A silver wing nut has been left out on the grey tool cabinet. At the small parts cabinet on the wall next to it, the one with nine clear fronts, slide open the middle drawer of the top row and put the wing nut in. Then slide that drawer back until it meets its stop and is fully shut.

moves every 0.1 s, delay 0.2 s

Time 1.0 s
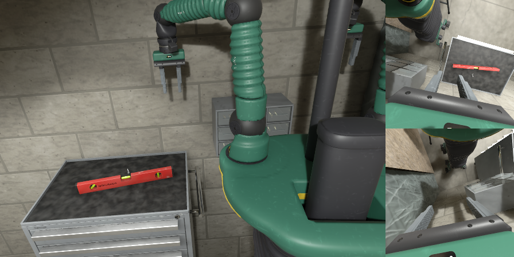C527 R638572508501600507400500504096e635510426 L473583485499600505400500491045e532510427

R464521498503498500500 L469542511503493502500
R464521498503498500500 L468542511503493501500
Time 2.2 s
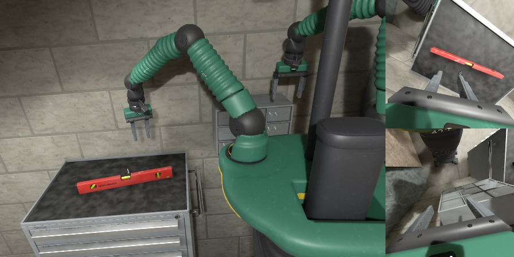C527 R590603507500598519400500498096e629511429 L432641500495599513407500463045e496530457

R465521498503498500500 L469542511503494502500
R466521499503498501500 L469541511503493502500
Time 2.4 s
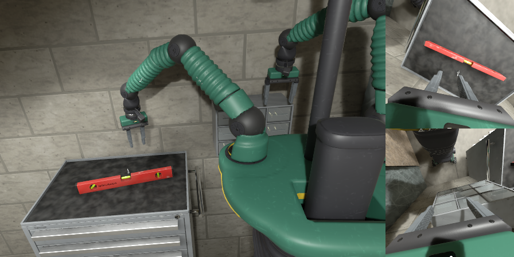C527 R584607506500598520400500498096e626512432 L427647502493599514409500459045e490538461

R467520498503499501500 L470541512503493502500
R473517498503499501500 L474535510503494501500
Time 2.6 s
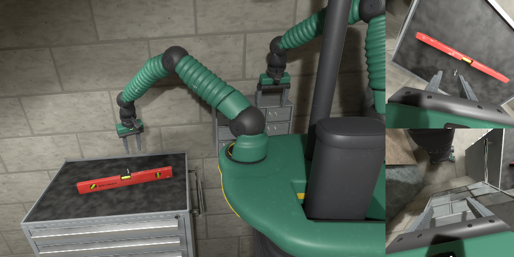C527 R574613506500597522400501496096e623513436 L418659505492599515411500454045e484547464

R481512499 L480526508503496501500
R490506498502499500500 L489514504
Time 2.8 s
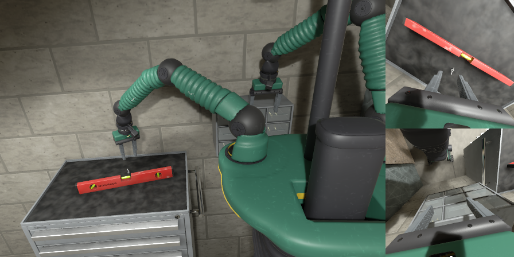C527 R567618506499597524400500496096e619515440 L412669507491598516414500450045e479557466

L497504501
R502498498
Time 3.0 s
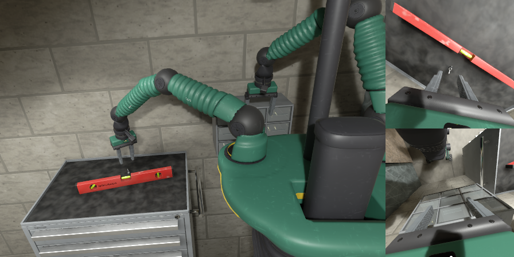C527 R564620506499597525400500495096e616517442 L408673508491598517415501448045e475565466

R503498498500500501500
hold
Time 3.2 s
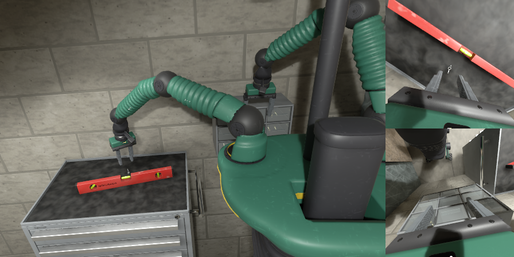C527 R562621506499597526400501495096e616517442 L407675509490598517415500448045e475567466

hold
hold
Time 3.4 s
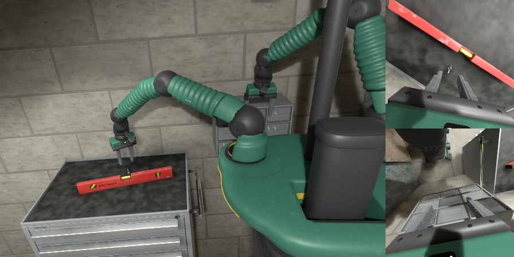C527 R563621505499597526400500495096e616517442 L407675509489598517415500448045e475567466

hold
R501497498 L501497498
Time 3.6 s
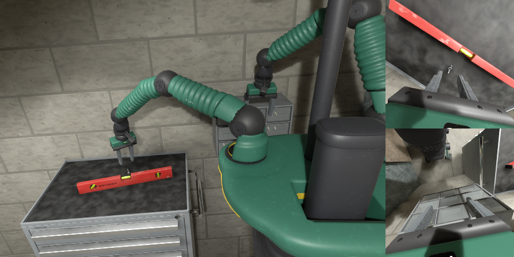C527 R563621506499597526400500495096e616517442 L407675509489598518415500448045e475567466

L501496498
hold
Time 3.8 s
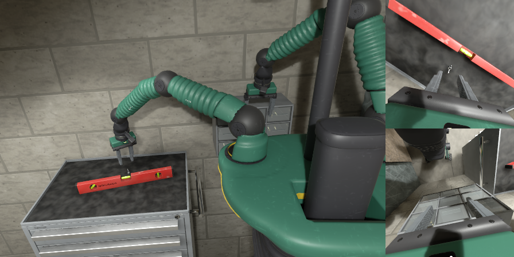C527 R563621506499597526400500495096e616517442 L407675509489598518415500448045e475567466

hold
hold
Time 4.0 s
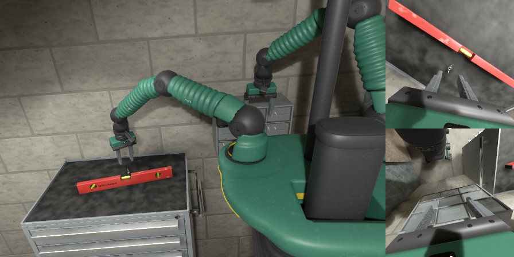C527 R563620505499597526400500495096e616517442 L407674509489598518415500448045e475567466

R502503503 L501507500500499500500
R502507508 L500516501
R502511513 L500523502
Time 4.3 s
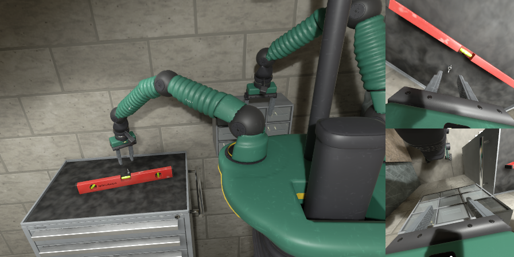C527 R563620505499597526400500495096e616517442 L407674509489598518415500448045e475567466

R501513515 L499526503
R502513514 L499526504501500501500
